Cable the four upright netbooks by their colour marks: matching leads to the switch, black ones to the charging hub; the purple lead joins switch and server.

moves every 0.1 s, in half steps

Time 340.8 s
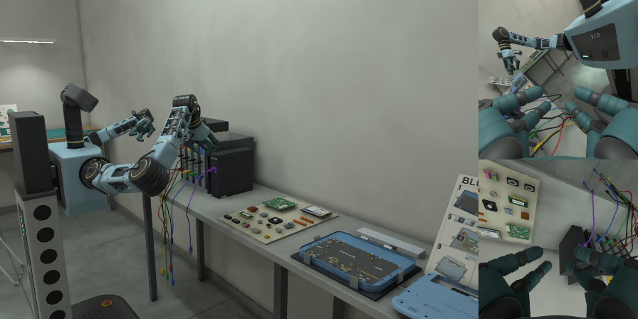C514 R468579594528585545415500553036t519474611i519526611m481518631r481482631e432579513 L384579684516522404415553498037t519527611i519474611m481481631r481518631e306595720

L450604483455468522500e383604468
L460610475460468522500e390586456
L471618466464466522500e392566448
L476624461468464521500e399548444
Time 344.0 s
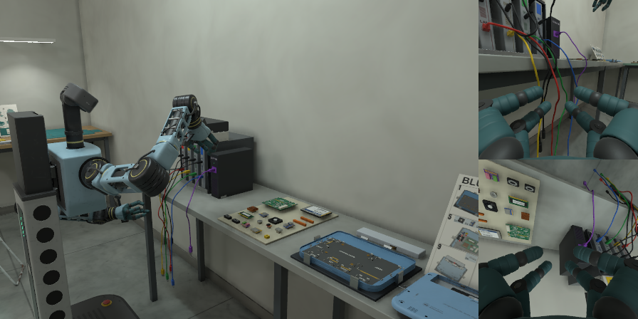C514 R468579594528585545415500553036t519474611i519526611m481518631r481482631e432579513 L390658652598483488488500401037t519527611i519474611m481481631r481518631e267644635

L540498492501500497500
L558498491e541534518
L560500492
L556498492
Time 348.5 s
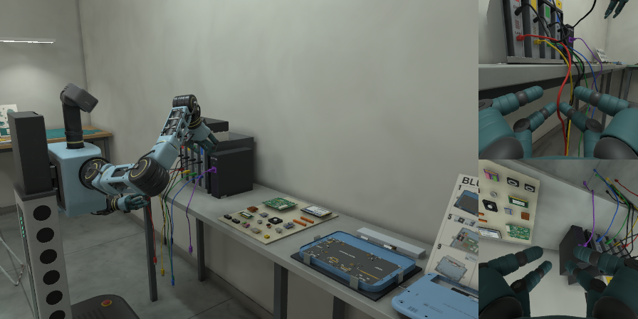C514 R468579594528585545415500553036t519474611i519526611m481518631r481482631e432579513 L386654672598482488488500401037t519527611i519474611m481491628r481508629e266646648

L496506509
L495514519
L496520528
L496520528
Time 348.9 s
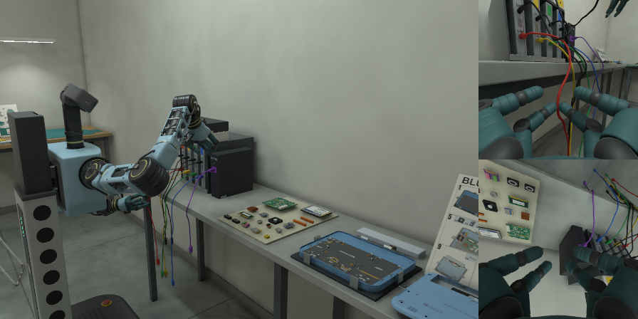C514 R468579594528585545415500553036t519474611i519526611m481518631r481482631e432579513 L386656675598482488487500401037t519527611i519474611m481491628r481508629e266646648

L496514521e504504514
hold
hold
hold
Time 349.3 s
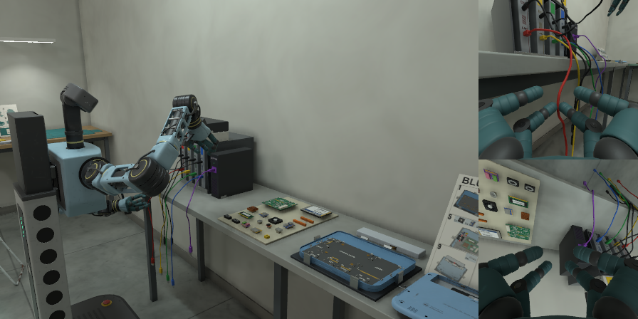C514 R468579594528585545415500553036t519474611i519526611m481518631r481482631e432579513 L386658677598482488487500401037t519527611i519474611m481491628r481508629e267647650

hold
hold
hold
hold
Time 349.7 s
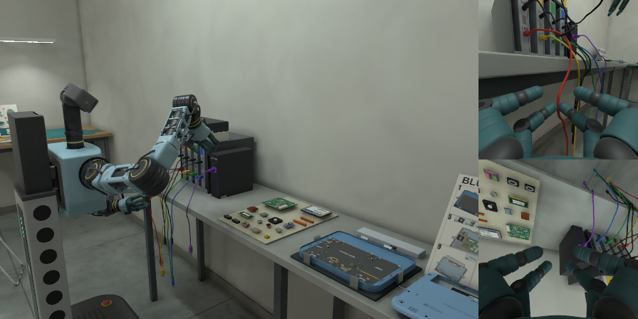C514 R468579594528585545415500553036t519474611i519526611m481518631r481482631e432579513 L386658677598482488488500401037t519527611i519474611m481491628r481508629e267647650

hold
Lm500491503r500510503
hold
Lr500509502
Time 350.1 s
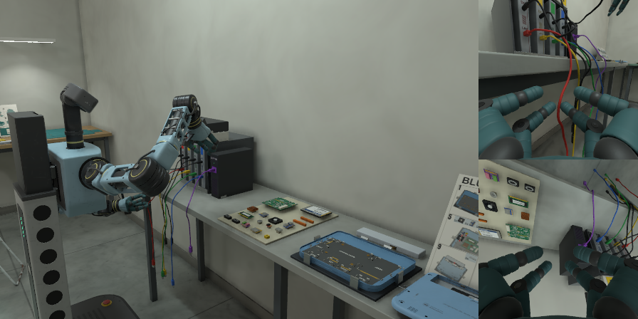C514 R468579594528585545415500553036t519474611i519526611m481518631r481482631e432579513 L386658677598482488488500401037t519527611i519474611m481487630r481513630e267647650

Lm500495501
hold
hold
hold
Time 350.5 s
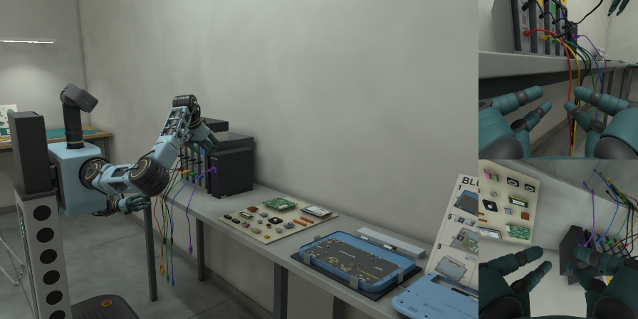C514 R468579594528585545415500553036t519474611i519526611m481518631r481482631e432579513 L386658677598482488488500401037t519527611i519474611m481482631r481518631e267647650

hold
hold
L472498503
L444498508
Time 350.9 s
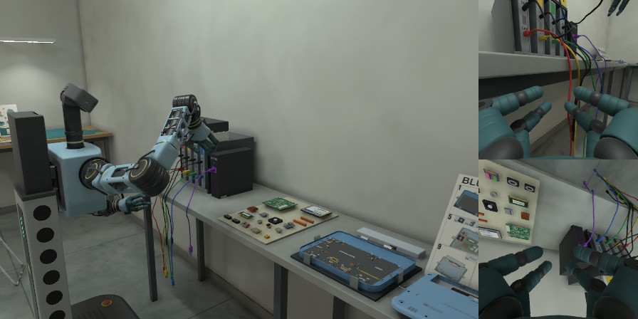C514 R468579594528585545415500553036t519474611i519526611m481518631r481482631e432579513 L385658678598482488488500401037t519527611i519474611m481482631r481518631e266646650

L417500510
L407498512503502501500e460458464
L409492515516510500500e467464476
L420482518533518501500
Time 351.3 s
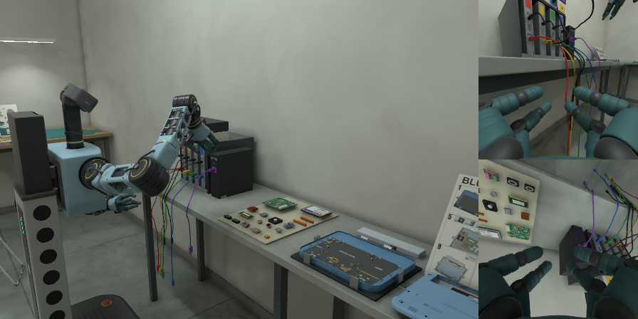C514 R468579594528585545415500553036t519474611i519526611m481518631r481482631e432579513 L371658680598483486486503401037t519527611i519474611m481482631r481518631e260640645

L439468523551526500500
L459452529560532499500
L478436534566534498500
L490424538569534498500
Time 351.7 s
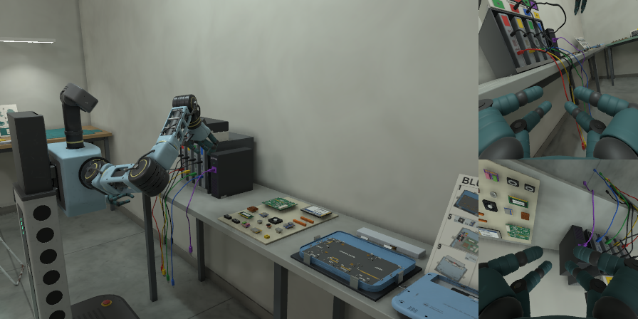C514 R468579594528585545415500553036t519474611i519526611m481518631r481482631e432579513 L362651684594491466470533410037t519527611i519474611m481482631r481518631e256636653

L500416542569534498500e499478603
L503412545569532498500e506474608
L506410545569532498500e512470609
L507408547569530498500e520466607
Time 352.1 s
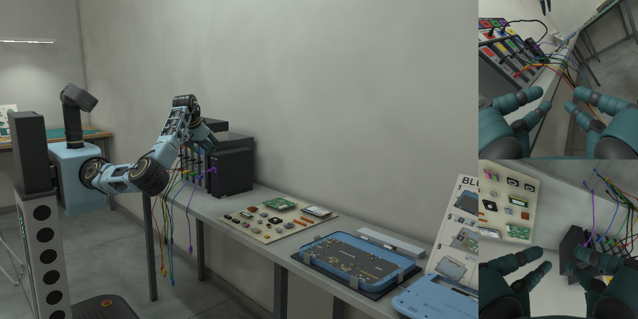C514 R468579594528585545415500553036t519474611i519526611m481518631r481482631e432579513 L362637691585509448455565438037t519527611i519474611m481482631r481518631e256632671

L507408547569530498500e523460605
L507410547569528498500e528452602
L506412545571528497500e530442596
L505414544572526499500e529434587
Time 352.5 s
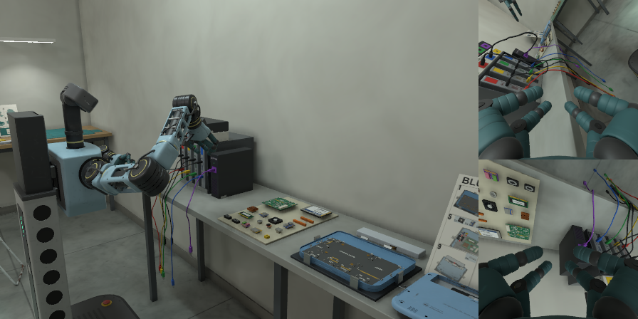C514 R468579594528585544415500553036t519474611i519526611m481518631r481482631e432579513 L364623699575532442448582477037t519527611i519474611m481482631r481518631e261624689

L502416543572526499500e528426579
L501420541570526500500
L501424541571524502500
L503428540571524502500
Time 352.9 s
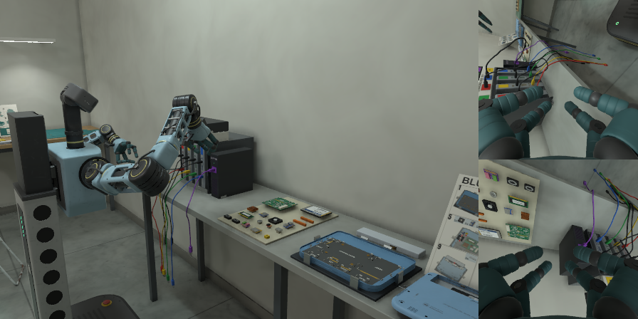C514 R468579594528585544415500553036t519474611i519526611m481518631r481482631e432579513 L364610706567555449447583521037t519527611i519474611m481482631r481518631e266611701

L502430538571524502500
L502432538572524503500
L503434536572524503500
L503436536573522505500
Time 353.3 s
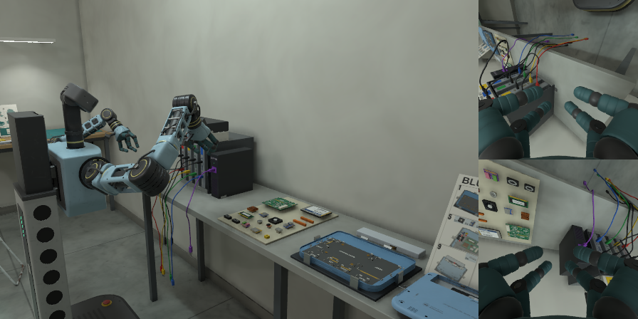C514 R468579594528585544415500553036t519474611i519526611m481518631r481482631e432579513 L364599713559574468452565559037t519527611i519474611m481482631r481518631e270596708

L504438535573522505500
L504438535572522508500
L505436536571524509500
L504434537568522508500
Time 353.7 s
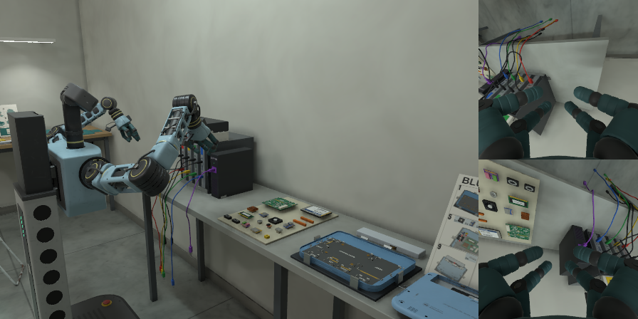C514 R468579594528585544415500553036t519474611i519526611m481518631r481482631e432579513 L365588720553584494460532586037t519527611i519474611m481482631r481518631e273583709

L502438534561520508500
L501446529550516505500
L500464519533510504500
hold
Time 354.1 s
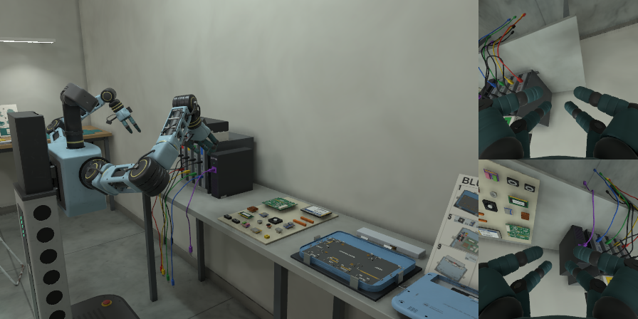C514 R468579594528585544415500553036t519474611i519526611m481518631r481482631e432579513 L366579726550585514469502595037t519527611i519474611m481482631r481518631e275575709

hold
hold
hold
hold
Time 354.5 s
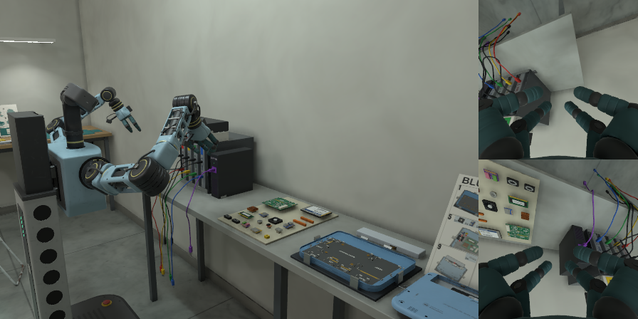C514 R468579594528585544415500553036t519474611i519526611m481518631r481482631e432579513 L366579727550585516470500595037t519527611i519474611m481482631r481518631e275575709

hold
hold
hold
hold
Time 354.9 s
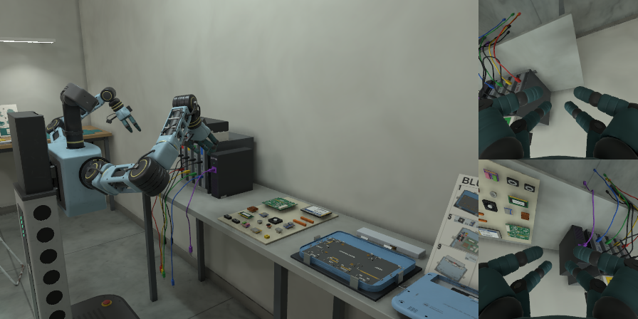C514 R468579594528585544415500553036t519474611i519526611m481518631r481482631e432579513 L366579727550585516469500595037t519527611i519474611m481482631r481518631e275575709

hold
hold
hold
hold
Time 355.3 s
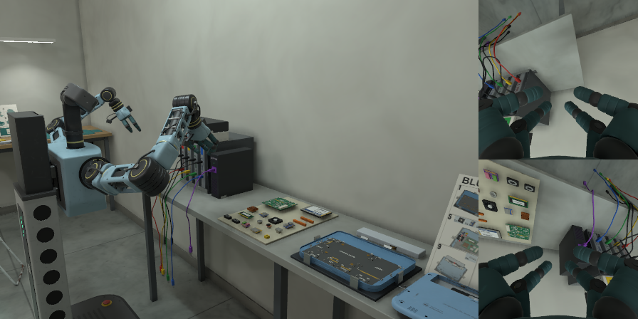C514 R468579594528585544415500553036t519474611i519526611m481518631r481482631e432579513 L366579727550585516469500595037t519527611i519474611m481482631r481518631e275575709

hold
hold
hold
hold
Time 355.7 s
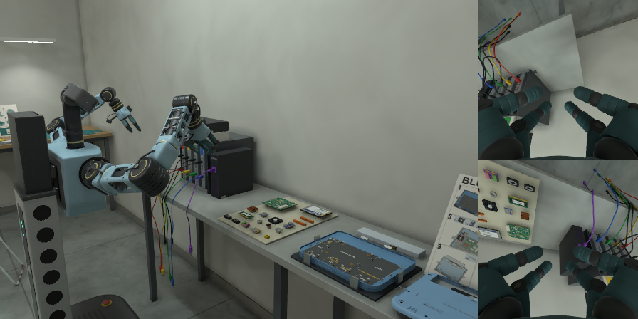C514 R468579594528585544415500553036t519474611i519526611m481518631r481482631e432579513 L366579727550585516469500595037t519527611i519474611m481482631r481518631e275575709

hold
hold
hold
hold
